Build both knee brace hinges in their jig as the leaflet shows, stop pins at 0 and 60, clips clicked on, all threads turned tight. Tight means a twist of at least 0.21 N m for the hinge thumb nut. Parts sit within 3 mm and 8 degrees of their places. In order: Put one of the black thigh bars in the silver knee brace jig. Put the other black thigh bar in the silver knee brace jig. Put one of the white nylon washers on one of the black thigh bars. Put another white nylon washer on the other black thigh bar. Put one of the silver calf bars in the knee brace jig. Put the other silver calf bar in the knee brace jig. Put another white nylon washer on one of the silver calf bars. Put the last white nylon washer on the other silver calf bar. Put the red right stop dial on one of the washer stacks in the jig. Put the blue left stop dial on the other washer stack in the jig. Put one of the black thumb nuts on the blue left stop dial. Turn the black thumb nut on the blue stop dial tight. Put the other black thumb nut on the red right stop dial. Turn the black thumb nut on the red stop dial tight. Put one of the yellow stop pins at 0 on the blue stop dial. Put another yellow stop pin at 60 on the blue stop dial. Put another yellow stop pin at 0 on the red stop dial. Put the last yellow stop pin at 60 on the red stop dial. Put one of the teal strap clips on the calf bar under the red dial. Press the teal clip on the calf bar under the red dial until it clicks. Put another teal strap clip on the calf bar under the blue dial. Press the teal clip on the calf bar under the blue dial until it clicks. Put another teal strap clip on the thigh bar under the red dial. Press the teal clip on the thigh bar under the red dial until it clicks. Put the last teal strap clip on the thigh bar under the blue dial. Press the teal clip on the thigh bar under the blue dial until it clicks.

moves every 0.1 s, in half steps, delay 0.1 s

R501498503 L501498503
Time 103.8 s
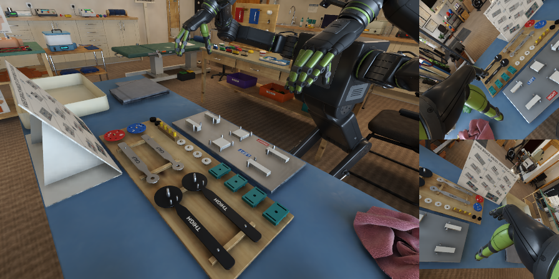C533 R487538456500600500410500457096t515488623i521606624m504606625r487607622l472604602e522526533 L559537372500600500590500544096t515512623i521394624m504394625r487393622l472396602e639525347

hold
Li501500500r500511501l500502501
Li502500500m501500500r500542494l502524507
Li502500500m502500500r502563467l506554496
Lr503550448l507561468
Ll505538455
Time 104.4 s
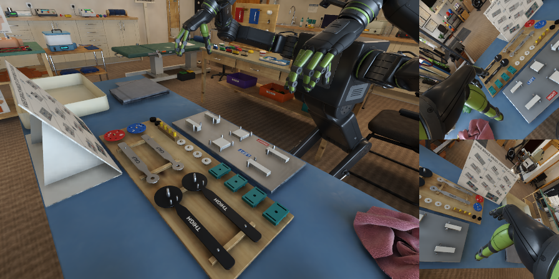C533 R487539456500600500410500457096t515488623i521606624m504606625r487607622l472604602e522526533 L559537372500600500590500544096t515512623i523395624m505394625r488450602l476438605e639525347

Ll501511465
Ll500500486
Lr500500495l501500495
Ll501499497
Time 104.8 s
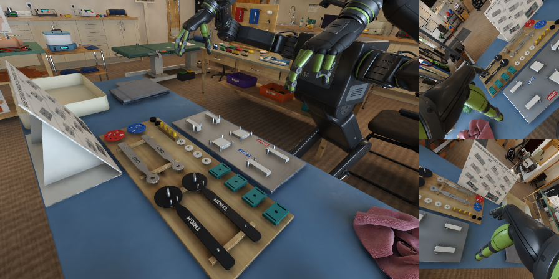C533 R487538456500600500410500457096t515488623i521606624m504606625r487607622l472604602e522526533 L559537372500600500590500544096t515512623i523394624m506394625r490460570l478462563e639525347

Ri501500500r500489501l500498501 Ll500499497
Ri502500500m501500500r500458494l502476507 Ll500499499
Ri502500500m502500500r502437467l506446496
Rm502500500r503450448l507439468
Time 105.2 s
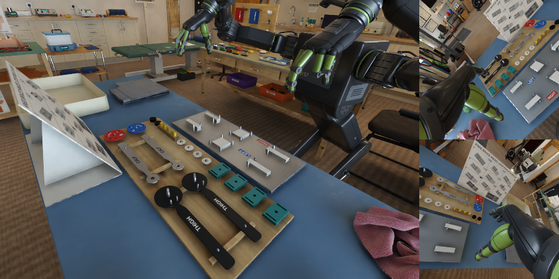C533 R487538456500600500410500457096t515488623i523605624m505606625r487576620l473589608e522526533 L559537372500600500590500544096t515512623i523394624m506394625r490460566l479461560e639525347

Rl505462455
Rl501489465
Rl500500486
Rr500501495l501500495
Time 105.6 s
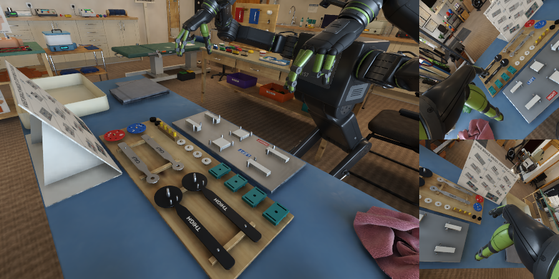C533 R487538456500600500410500457096t515488623i523606624m506606625r490539571l478538564e522526533 L559537372500600500590500544096t515512623i523394624m506394625r490460566l479461560e639525347

Rl501501497 B503497505
Rl500501497 B512489516
Rl500501499 B525479532
B535471545
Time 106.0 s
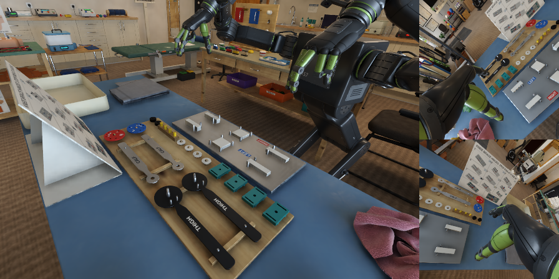C533 R485537452499600500411499454096t515488623i523606624m506606625r490540566l479539560e513526529 L560537371499600500588500547096t515512623i523394624m506394625r490460566l479461560e638525349

B541466552
B543464554
B541466551
B533472543
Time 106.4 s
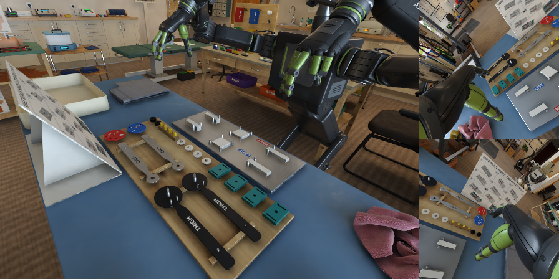C533 R465539435500600500419500441096t515488623i523606624m506606625r490540566l479539560e484526515 L553538366501600500580500560096t515512623i523394624m506394625r490460566l479461560e636525356

B523481530
B511491515
hold
hold
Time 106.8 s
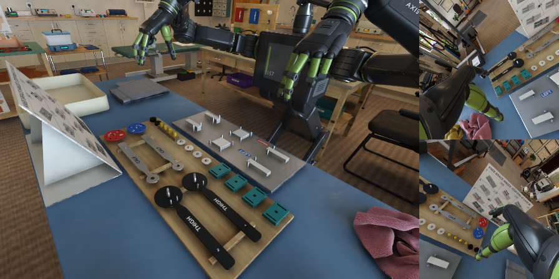C533 R459539425500600500424500435096t515488623i523606624m506606625r490540566l479539560e474525508 L551538363500600500575500566096t515512623i523394624m506394625r490460566l479461560e635525359

hold
hold
hold
hold
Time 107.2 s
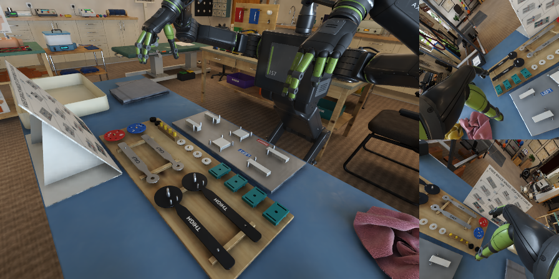C533 R460538425500600500424500435096t515488623i523606624m506606625r490540566l479539560e474526508 L552537363500600500575500566096t515512623i523394624m506394625r490460566l479461560e635525359

hold
hold
hold
L492508499t500497501i501504501m500504500
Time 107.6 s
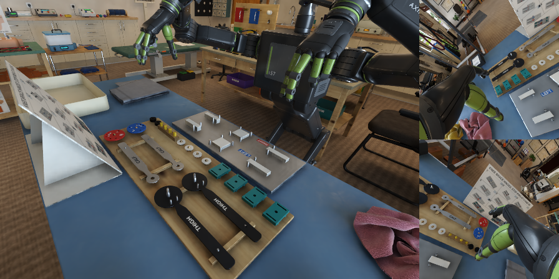C533 R460538425500600500424500435096t515488623i523606624m506606625r490540566l479539560e474526508 L552537363500600500575500566096t515512623i523394624m506394625r490460566l479461560e635525359

L481520494t500488501i500515501m500512500
L468532489m500512500
L457544483499500502500t500488500i500511500m500512500
L446556478t500489500i500511500m500512500
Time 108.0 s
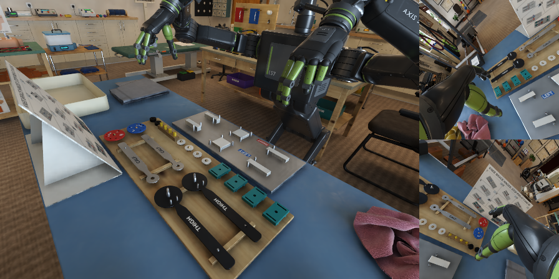C533 R460539425500600500424500435096t515488623i523606624m506606625r490540566l479539560e474526508 L547543361500600500575500566078t515501624i523409625m506405625r490460566l479461560e631527358

L441564476t500487500i500512500m500512500
L437566475t500487500i500511500m500512500
L436566477t500489500i500505500m500511500
L436566477497500503500t500497500i500505500m500505500
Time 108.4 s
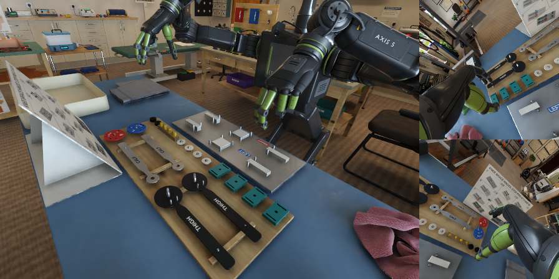C533 R460539425500600500424500435096t515488623i523606624m506606625r490540566l479539560e474526508 L533557355500600500575500566049t515486624i523422626m506421625r490460566l479461560e622533357

L437566475t500498500m500504500e457524500
L437568475t500501500i500501500m501500500e452524502
L437568475t500492499i500504499m500505499r500499499l500500499e451526504
L439568475499498504500t500497500i500501500m500501500r500499500l500500499
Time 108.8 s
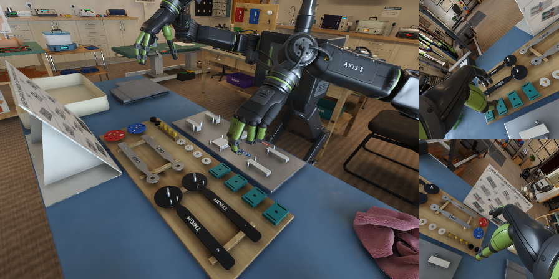C533 R460538425500600500424500435096t515488623i523606624m506606625r490540566l479539560e474525508 L519573350500600499575501566043t515483624i523425626m506425625r490460566l479461560e612538357

L441570476t500492499i500505499m500504499r500500499
L446570478t500501500i500499500m500499500r500500501l500500501
L454570481
L470562488m500498501
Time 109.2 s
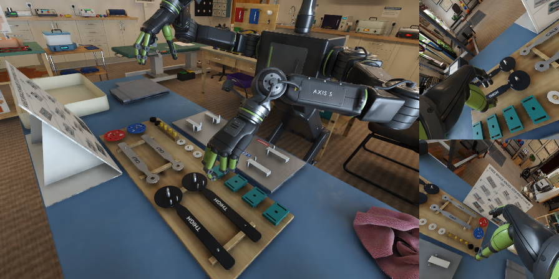C533 R459539425500600500424500435096t515488623i523606624m506606625r490540566l479539560e474525508 L507588344499600499575502566035t515478624i523428625m506428625r490460566l479461560e602546360

L485550494
L494532498
L500516500
L502506501499500502500
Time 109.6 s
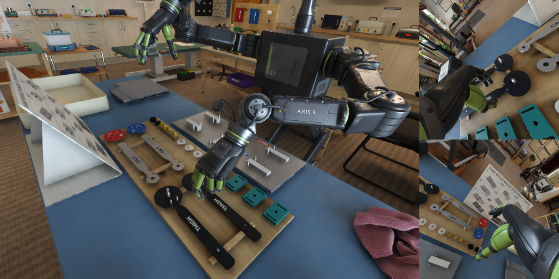C533 R460539425500600500424500435096t515488623i523606624m506606625r490540566l479539560e474525509 L503598343498600498575502566038t515480624i523427625m506426626r490460567l479461560e600550361

hold
hold
hold
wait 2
L504494501
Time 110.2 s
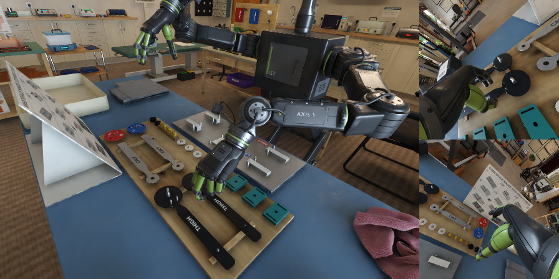C533 R459539425500600500424500435096t515488623i523606624m506606625r490540566l479539560e474525508 L503599343498600498575503566038t515480624i523427625m506426626r490460567l479461560e600550361

hold
hold
hold
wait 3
L502504501498500499500e500494500
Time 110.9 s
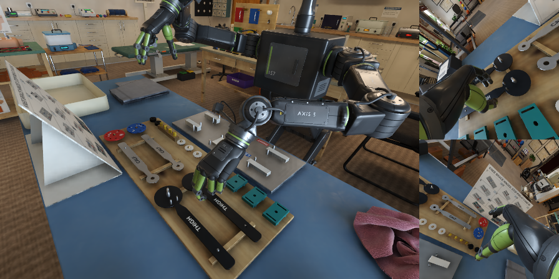C533 R460539425500600500424500435096t515488623i523606624m506606625r490540566l479539560e474525508 L504599343498600498575503566038t515480624i523427625m506426626r490460567l479461560e600550361

L504512500
L506518500
L506520500501498498500
L503516499
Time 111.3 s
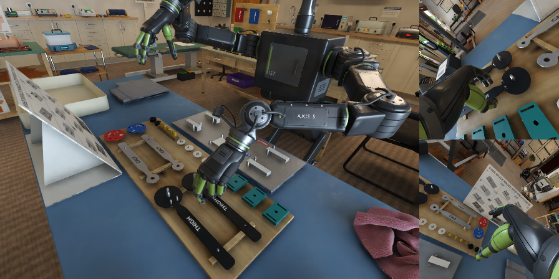C533 R460539425500600500424500435096t515488623i523606624m506606625r490540566l479539560e474525508 L504602343498600498575503566038t515480624i523427625m506426626r490460567l479461560e601551361

L500510500
L501504503
hold
hold
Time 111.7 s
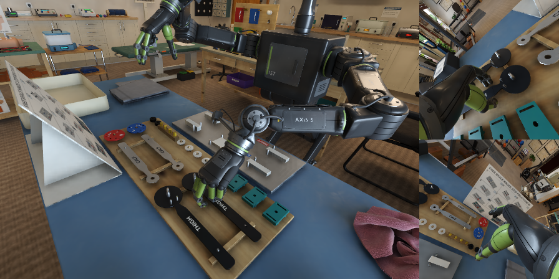C533 R460538425500600500424500435096t515488623i523606624m506606625r490540566l479539560e474525508 L504604343499600498575503567038t515480624i523427625m506426626r490460567l479461560e600551361

Lt500495500i500505500m500506499
L502498501t500489500i500511500m500512499
Lt500492500i500508500m500508500
Li500501500m500501500r500500499l500500499
Lt501493498i500500499m500502498r500500497l500500497
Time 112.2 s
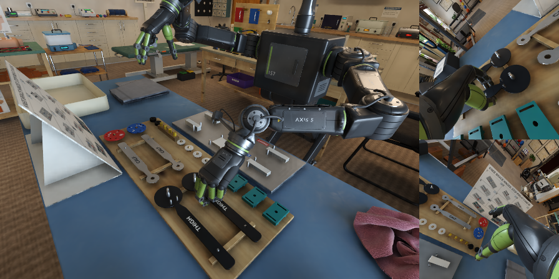C533 R460539425500600500424500435096t515488623i523606624m506606625r490540566l479539560e474525508 L504604343499600498575503567024t515473624i523435625m506435625r490460567l479461560e600551361

Lt501487496i499503498m500505497l501500497
Lt501489497i499505499r500500497
Lt500489497i499506499m500507498r500500497l501499497
hold
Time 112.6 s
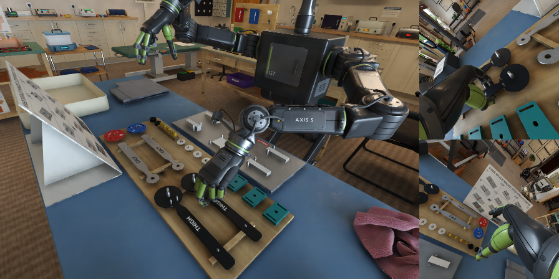C533 R459539425500600500424500435096t515488623i523606624m506606625r490540566l479539560e474526508 L504604343499600498575502567022t516471624i523434625m506434624r490460563l479461557e600551361

Lr500500497l500500498
Lr500500497l500500498
L502496501
L502486501r500499497l500499498
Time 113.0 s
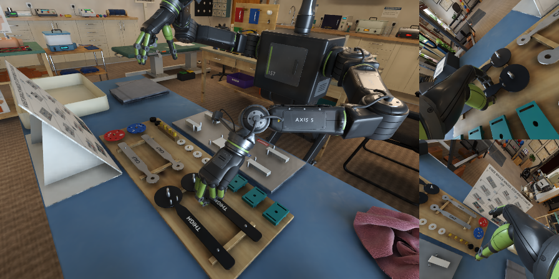C533 R460539425500600500424500435096t515488623i523606624m506606625r490540566l479539560e474525508 L504604343499600498575502567021t515471624i523434625m507434625r491460559l479460554e600551361

L503474503
L506458513
L511446526m499507498r499499499l500499499
L521446554
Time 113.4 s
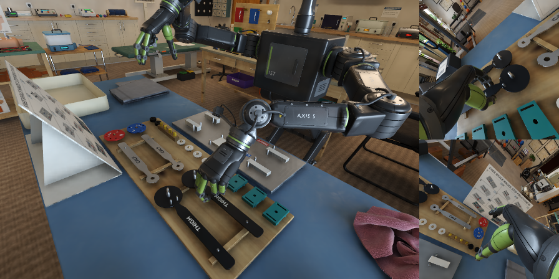C533 R459539425500600500424500435096t515488623i523606624m506606625r490540566l479539560e474525508 L505598344499600498574503567021t515471624i523434625m507434625r491459557l479459552e602548360

L534458581
L542474594r500499499e522488494
L544488600e517494496
L544498600499500497500e507500499
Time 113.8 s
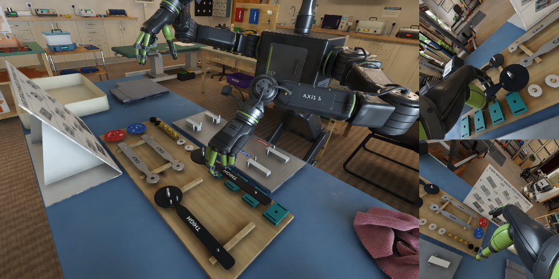C533 R460538425500600500424500435096t515488623i523606624m506606625r490540566l479539560e474525508 L512591361498600497574503567021t515471624i523434625m506435625r490458556l478458551e607546359

L544502600e497504501
L543508597e490504503
L539510591
L531516573
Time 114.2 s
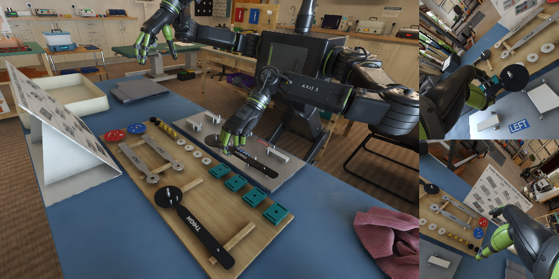C533 R459539425500600500424500435096t515488623i523606624m506606625r490540566l479539560e474525508 L521592382498600497574504567021t515471624i523434625m506435625r490458556l478458551e606547359

L522524552
L512522529
L504516510
L501508503
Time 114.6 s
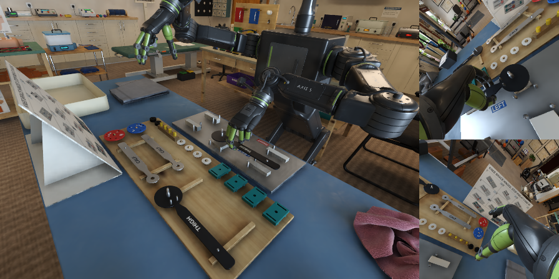C533 R459539425500600500424500435096t515488623i523606624m506606625r490540566l479539560e474525508 L525596391499600497574503567021t515471624i523434625m506435625r490458556l478458551e604550360

hold
hold
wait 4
L502498501500502500500
L502502501501504503500
